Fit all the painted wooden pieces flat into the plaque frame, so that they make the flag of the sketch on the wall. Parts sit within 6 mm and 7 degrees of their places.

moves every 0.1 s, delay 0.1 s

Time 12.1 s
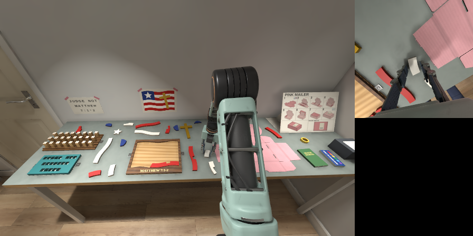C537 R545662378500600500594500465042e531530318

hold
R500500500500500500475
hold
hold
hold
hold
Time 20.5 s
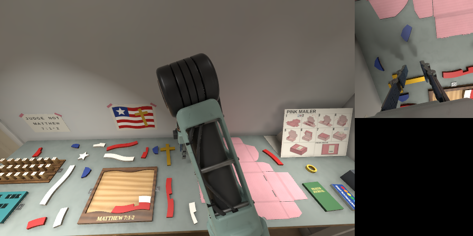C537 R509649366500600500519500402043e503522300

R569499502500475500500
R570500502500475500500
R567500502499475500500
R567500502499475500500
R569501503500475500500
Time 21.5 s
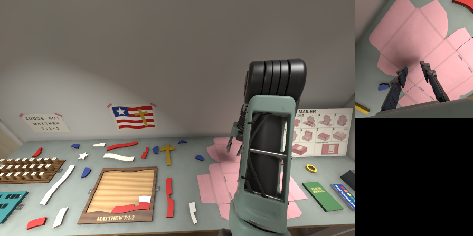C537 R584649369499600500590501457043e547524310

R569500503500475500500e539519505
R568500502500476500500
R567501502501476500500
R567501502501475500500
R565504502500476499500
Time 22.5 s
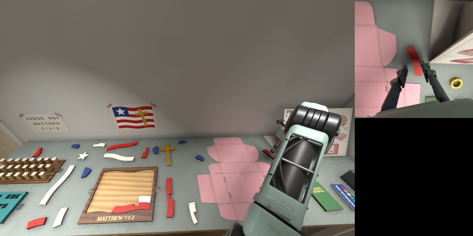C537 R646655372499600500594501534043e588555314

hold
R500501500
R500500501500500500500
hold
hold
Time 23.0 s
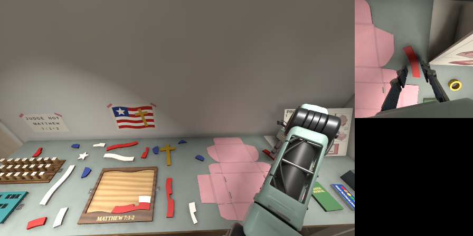C537 R647656372500600500594500535043e589557314

hold
R500503502500499500500
R500506504
R500510504
R500511503
R500510501
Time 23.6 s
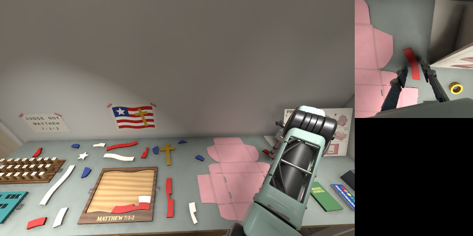C537 R647659373500600500593500535043e589559315

R500508500
R500504500
R500502500
hold
R500500500500500500474
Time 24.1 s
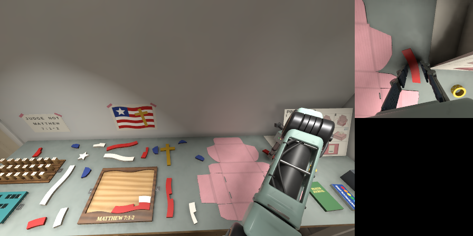C537 R647662374500600500594500535043e590561315

R500500500
hold
hold
hold
hold
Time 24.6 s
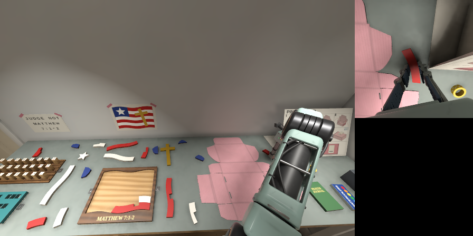C537 R647662374500600500594500535027e590561315

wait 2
R500496500
R499490499
R491479497500498500500
R480471495500497500500
R462468490500494500500
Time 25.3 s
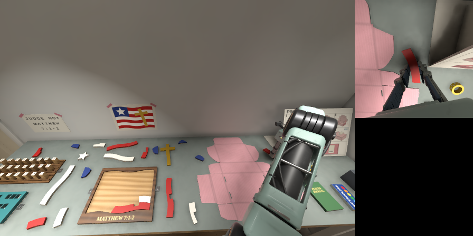C537 R645657373500600500593500536027e588557314

R448474485499492500500
R439484482499491500500
R437494482499491501500
R435499482499491501500
R435500481499490501500
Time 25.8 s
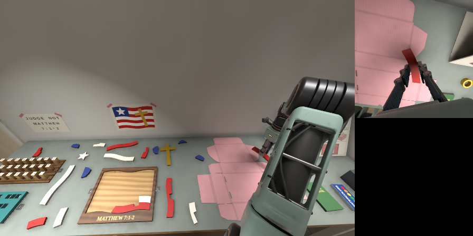C537 R618646365501600501587499549027e572531306

R437500481499490501500
R436500482499491501500
R436499482499491501500
R436500481499491501500
R437500482500491501500
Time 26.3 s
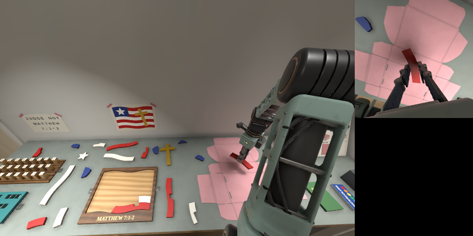C537 R583646354501600500577499564027e556517297

R437500482500490501500
R438499482499490501500
R437499482499491501500
R437500482500491501500
R436500481500491501500
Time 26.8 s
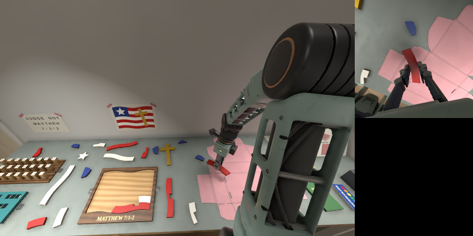C537 R549646344501600500565499576027e542509288

R436500482500491501500
R437500482499491501500
R437500482499491501500
R437500482500490501500
R436500482500490501500
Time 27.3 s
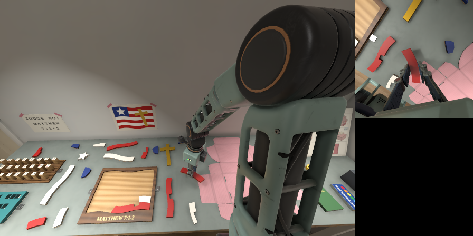C537 R514646333501600500550499586027e530507283

R436500482499491501500
R435500482499491501500
R437500482500491501500
R437500482500491501500
R437500482500491501500
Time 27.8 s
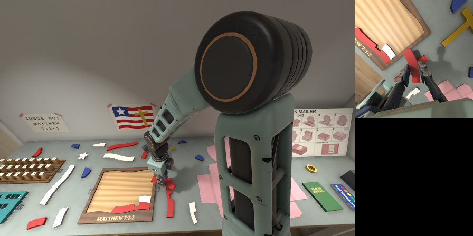C537 R479646323501600500534499594027e518509284

R436500482500490501500
R437501482500491501500
R437501482500491501500
R436500482500491501500
R440500483500491501500
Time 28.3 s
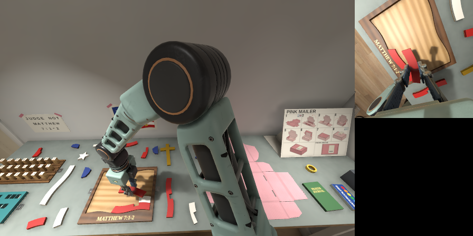C537 R444647313501600500517500599027e501515288

R444502484500492501500
R453508486500493501500
R462514488500494501500
R475518493500496501500
R484519496
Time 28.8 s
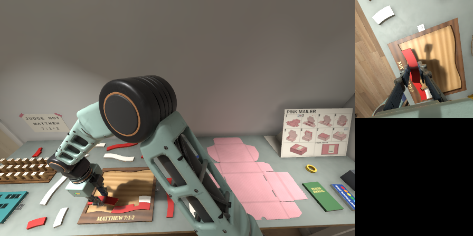C537 R417650304501600500503500600027e484526290

R492514498500499501500
R497507499
R500502500
hold
hold
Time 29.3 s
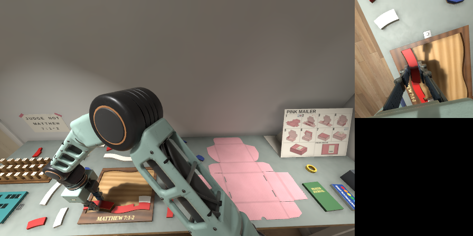C537 R412656303500600500500500600027e479531291

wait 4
R500501500
R502503499
R504504499
R504504499500499500500
R502504500
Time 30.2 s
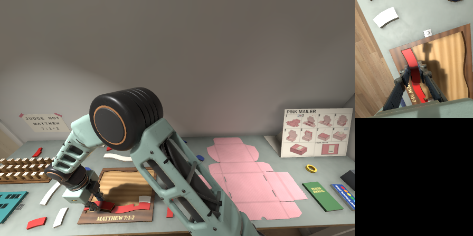C537 R413657302500600500500500600027e479531291

R500505500
R499506500
R500506499
R500504498
R501502496
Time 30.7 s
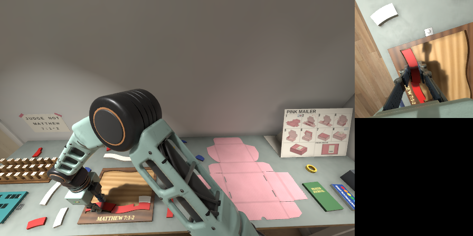C537 R413660302500600500499500600027e478532291

R501501496
R500501498
hold
hold
hold
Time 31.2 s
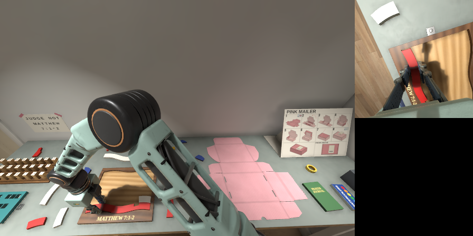C537 R413660301500600500499500600027e477532291

hold
hold
R500500499
hold
hold
R500500499500500500510
R500500499500500500506
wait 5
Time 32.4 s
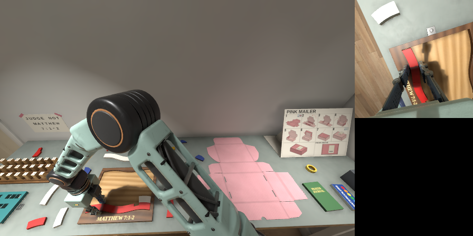C537 R413660301500600500499500600033e477532290

R500492500
R500484500
R500481500
R500483501
R500490501
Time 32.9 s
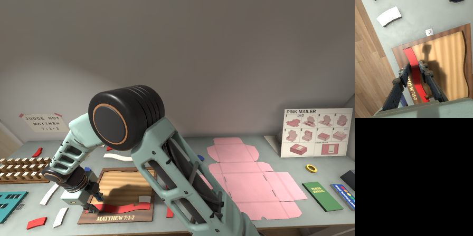C537 R413654301500600500500500600033e480530290

hold
R500500500
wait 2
B499502500
B499506500
B499510500
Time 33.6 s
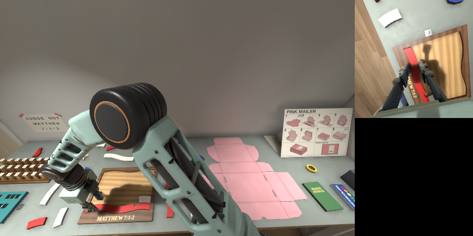C537 R413652301500600500499500600033e481528289

B498514500
B498517500
B497521500
B497524500
B496527500
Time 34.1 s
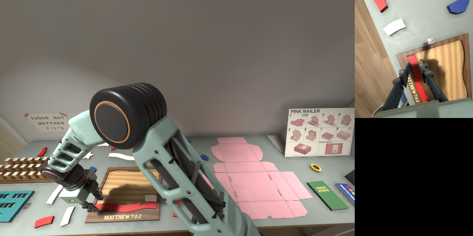C537 R413652301500600500499500600033e481528289

B496530500
B496532500
B496534500
B496536500
B495537500
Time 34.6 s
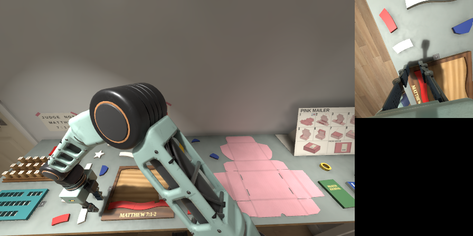C537 R413652301500600500499500600033e481528289

B495538500
B495538500
B495538500
B495537500
B496537500
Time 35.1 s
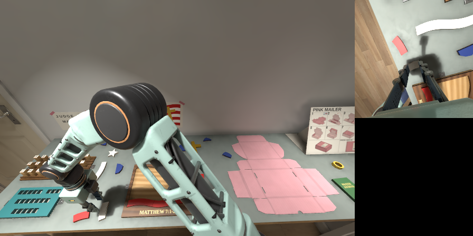C537 R413652301500600500499500600033e481529289

B496535500
R500500500 B496533500
B496531500
B496529500
B496526500
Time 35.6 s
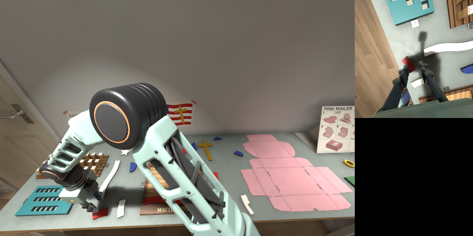C537 R413652301500600500499500600033e481528289

B497523500
B498519500
B498516500
B498513500
B499509500
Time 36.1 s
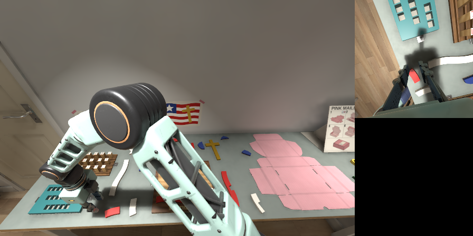C537 R413652301500600500499500600033e481528289

B500504500
hold
hold
hold
hold
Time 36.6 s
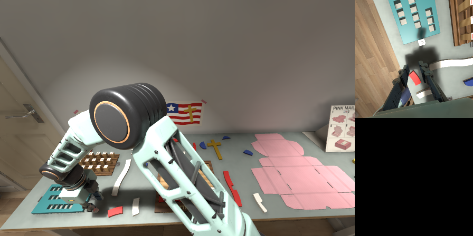C537 R413652301500600500499500600033e481529289

R501500503500497500509
R503500509500491500500
R506500520500481500500
R509500531500470500500
R511500538500463500500
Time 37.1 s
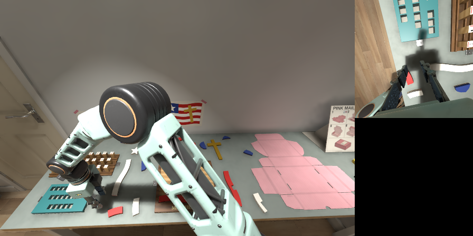C537 R415652307500600500478500598042e482529292

R511500542500460500500
R512500543500458500500
R512500542500458500500
R511501539500462500500
R510503534500466500500
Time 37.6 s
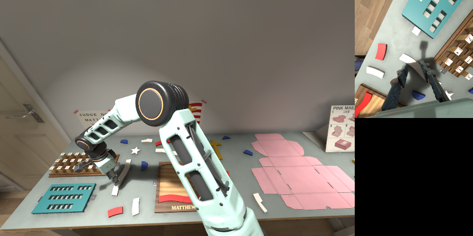C537 R421652330500600500417500556042e491535308

R507506525500475500500
R504508515501484500500
R502507508501492500500
R501504502
R500502500
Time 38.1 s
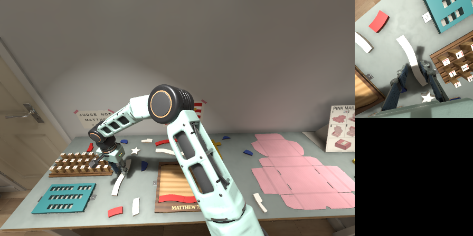C537 R424655340500600500403500525042e495541316

R500501500500500500500
R500500500
hold
hold
R500506500
R500513500500499500500
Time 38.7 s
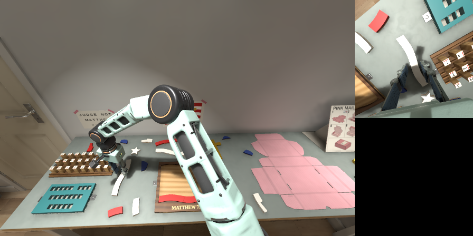C537 R424656340500600500403500525042e495541316

R500515500
R500512500
R500508500
hold
hold
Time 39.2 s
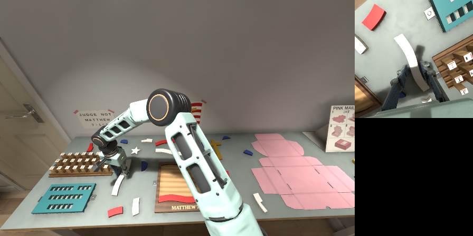C537 R424662340500600500403500524042e494544317

R499500500500500500474
hold
R500500500
hold
hold
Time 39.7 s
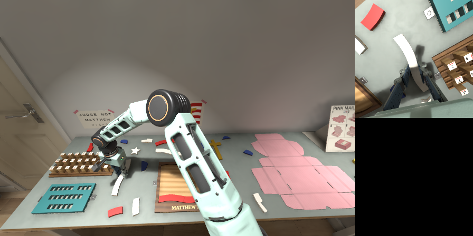C537 R424662340500600500403500524026e494544317

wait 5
R500500501
hold
hold
hold
R500496500
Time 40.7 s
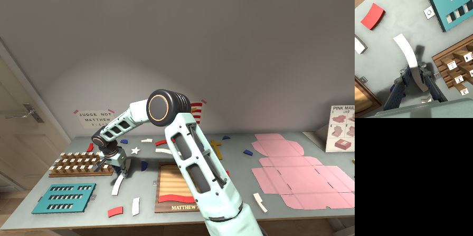C537 R424662340500600500403500524026e494545318

R502490499500501500500
R508480498500504500500
R517472495500509500500
R534473491500518500500
R549479486500526500500
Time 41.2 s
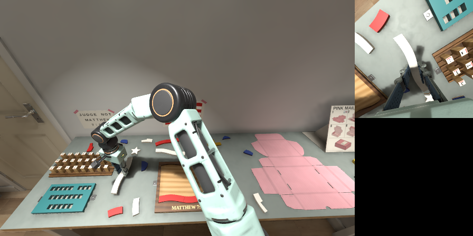C537 R428654339500600500405500530026e498538315

R558489484499531500500
R562496483499533500500
R562500483499533499500
R562500482499533499500
R562500482499533499500
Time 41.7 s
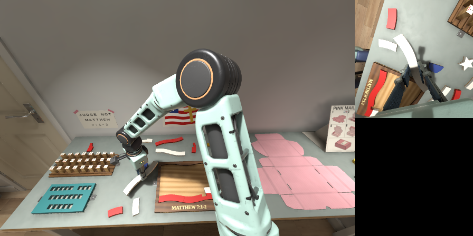C537 R458649331499600501436499577026e514518301

R562499483499533499500
R558499484499531499500
R554501485499529499500
R546504487499524499500
R537508490499519499500
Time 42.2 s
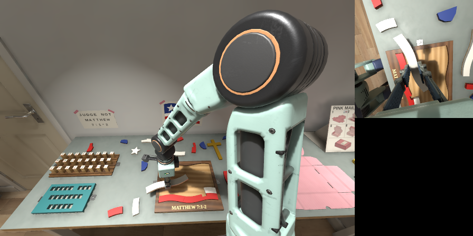C537 R490649322499600501491499600026e526508285

R525512493500513499500
R516515495500509500500
R508512497
R503506499500501499500
R500502500
